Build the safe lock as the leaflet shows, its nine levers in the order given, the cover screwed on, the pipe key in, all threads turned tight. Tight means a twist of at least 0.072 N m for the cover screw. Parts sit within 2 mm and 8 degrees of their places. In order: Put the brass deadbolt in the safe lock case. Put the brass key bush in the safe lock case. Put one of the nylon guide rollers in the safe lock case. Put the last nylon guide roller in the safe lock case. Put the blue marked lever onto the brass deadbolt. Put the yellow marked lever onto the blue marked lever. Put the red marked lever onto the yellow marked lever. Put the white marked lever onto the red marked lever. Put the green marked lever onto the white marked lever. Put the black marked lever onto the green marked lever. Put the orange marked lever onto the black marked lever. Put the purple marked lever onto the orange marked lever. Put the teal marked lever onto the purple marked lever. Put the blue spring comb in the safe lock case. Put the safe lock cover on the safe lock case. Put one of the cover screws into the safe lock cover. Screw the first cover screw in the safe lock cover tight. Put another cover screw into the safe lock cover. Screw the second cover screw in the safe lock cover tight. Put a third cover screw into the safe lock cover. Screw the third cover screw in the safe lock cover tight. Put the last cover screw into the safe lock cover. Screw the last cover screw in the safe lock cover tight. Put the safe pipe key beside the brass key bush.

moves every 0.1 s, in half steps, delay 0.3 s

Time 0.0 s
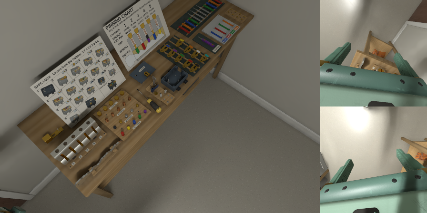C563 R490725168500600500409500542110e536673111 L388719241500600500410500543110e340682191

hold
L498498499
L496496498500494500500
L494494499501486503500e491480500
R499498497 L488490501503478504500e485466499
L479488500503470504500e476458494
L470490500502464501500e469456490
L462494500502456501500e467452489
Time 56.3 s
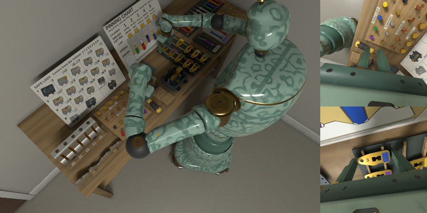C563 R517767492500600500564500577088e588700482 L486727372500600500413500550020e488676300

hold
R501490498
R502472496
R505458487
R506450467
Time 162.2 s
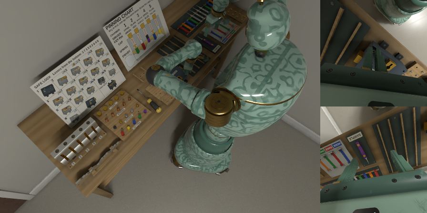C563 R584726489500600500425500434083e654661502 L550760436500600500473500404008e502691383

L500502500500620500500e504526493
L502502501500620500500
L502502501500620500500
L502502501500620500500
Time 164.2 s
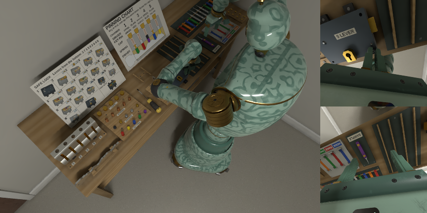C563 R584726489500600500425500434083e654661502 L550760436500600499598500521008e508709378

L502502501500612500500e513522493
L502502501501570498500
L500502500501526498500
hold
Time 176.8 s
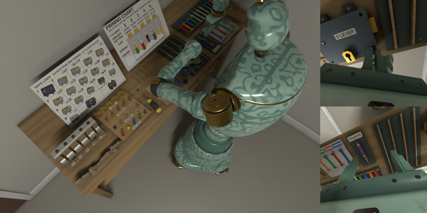C563 R584726489500600500425500434083e654661502 L550760436500600499598500522008e507709378

hold
hold
L501500498500500500511
hold
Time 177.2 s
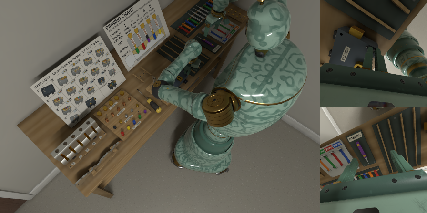C563 R584726489500600500425500434083e654660502 L550760436500600499591500460008e509711377

hold
L496502503
L495500502500496500500
L494486499500484500500
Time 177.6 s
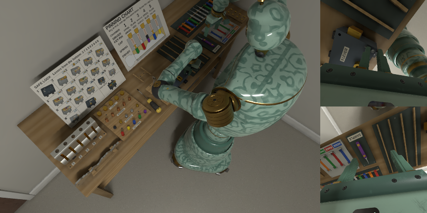C563 R584726489500600500425500434083e654660502 L551760436500600500591500458018e509712377

L489472494500466500500
L479470475500438500500
L467480457500412500500e456474467
L458490448500398500500e452478454
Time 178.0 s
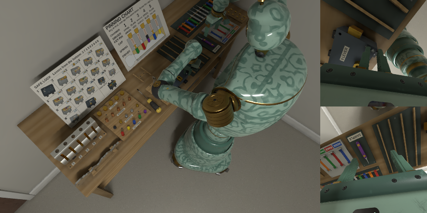C563 R584726489500600500425500434083e654660502 L550759436501600499593499462019e508711377

L457498445500394500500e455478448
L457500445497392501500e459478446
L455498444497392501500
L455500444498394499500
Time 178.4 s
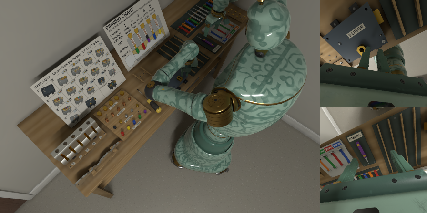C563 R584726489500600500425500434083e654661502 L544755428501600500598499519019e500705371

L456500447500394500500
L457502445500394500500
L459506446498394499500e477486437
L461516450498398499500e485496440
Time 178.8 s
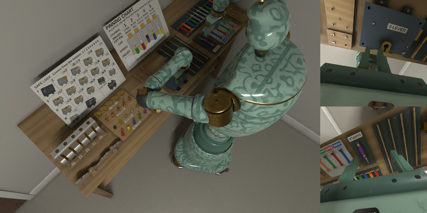C563 R584726489500600500425500434083e654660502 L535755417501600500556500583019e491700359

L463526455497400501500e490502442
L476532469499414502500
L488534484500432500500
L497524494500462500500
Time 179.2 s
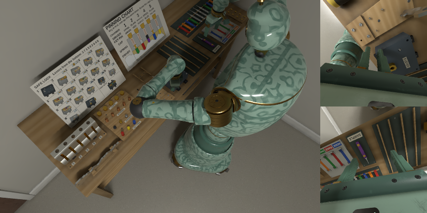C563 R584726489500600500425500434083e654661502 L526756406501600500481500598019e486697345

hold
L501500498500498500500
L500498500
L500500500
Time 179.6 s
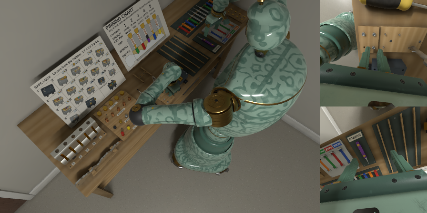C563 R584726489500600500425500434083e654661502 L522763401500600500437500577019e486699339

L500508500
L501516498
L501518498
L500516500
L500510500
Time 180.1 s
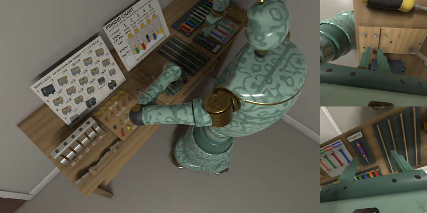C563 R584726489500600500425500434083e654661502 L522764401500600500436500577019e486700339

L500506500
hold
hold
hold
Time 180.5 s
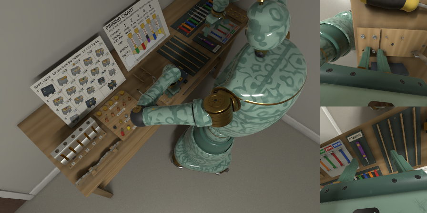C563 R584726489500600500425500434083e654661502 L522767401500600500436501577019e487702339

L501498498500500500489
hold
hold
L500500500
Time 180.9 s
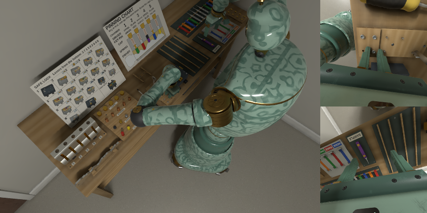C563 R584726489500600500425500434083e654661502 L522767401501600500436500577016e487702339

L500500500500500500497
hold
hold
L502484501500488500500
L502468501500470500500
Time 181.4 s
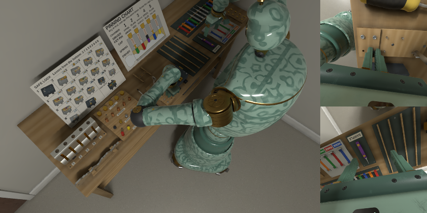C563 R584726489500600500425500434083e654661502 L522767401501600500436501577008e487702339

L499460506500442500500
L496460512500416500500
L493464521500404500500
L491470529498400499500
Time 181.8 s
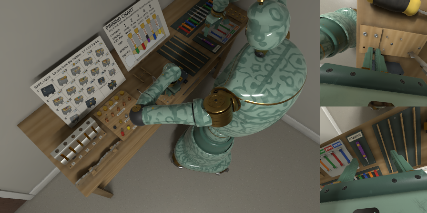C563 R584726489500600500425500434083e654661502 L522763402501600500425501566008e486700339

L490478535498400499500
L491482538500400500500
L490486540500400500500
L490492540500402500500e503486531
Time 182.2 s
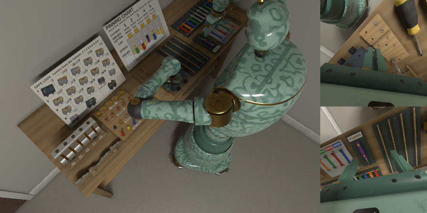C563 R584726489500600500425500434083e654661502 L521756407500600499400500502008e485693344

L487496541500402500500e505490532
L487496541500402500500e507488533
L489500542500402500500
L490504540502402501500
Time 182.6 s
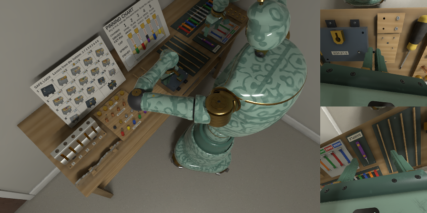C563 R584726489500600500425500434083e654661502 L519754414501600499419500442008e485688351

L490512531502408501500
L493518521502422501500
L497514510500454500500
L499506502500484500500
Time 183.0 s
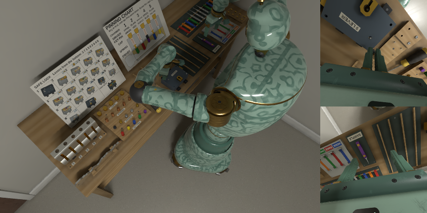C563 R584726489500600500425500434083e654661502 L516755424501600499487499401008e487685359

hold
hold
L500500500
L500502500
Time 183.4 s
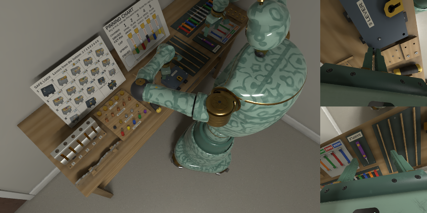C563 R584726489500600500425500434083e654661502 L515757426501600499515499401008e488685361

hold
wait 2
L503502499501498498500
L502504501
L500506500
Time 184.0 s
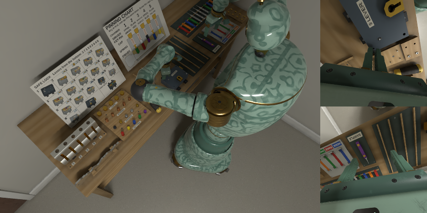C563 R584726489500600500425500434083e654661502 L515758426501600499515499401008e488686361

L500506500
L501508498
L501506498
L500504500
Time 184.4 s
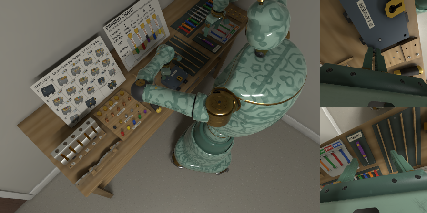C563 R584726489500600500425500434083e654661502 L515759426502600500516499401008e488686361

hold
hold
hold
L500500500500550500500
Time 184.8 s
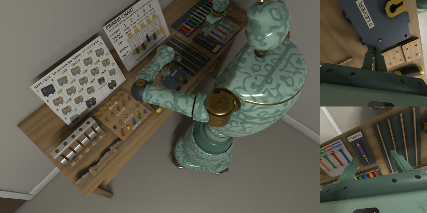C563 R584726489500600500425500434083e654661502 L515760426501600500516499401008e488687361

L500500500502600501500
L500500500502620501500
L500500500502620501500
L500500500500620500500e505524496
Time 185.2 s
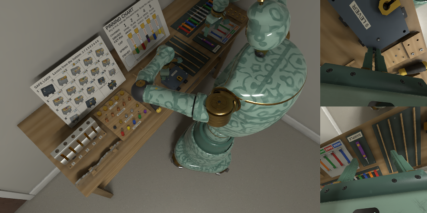C563 R584726489500600500425500434083e654661502 L515760426501600499492499400008e488688361

L500500500500620500500
L500500500502622501500
L502500501502622501500
L502500501500620500500
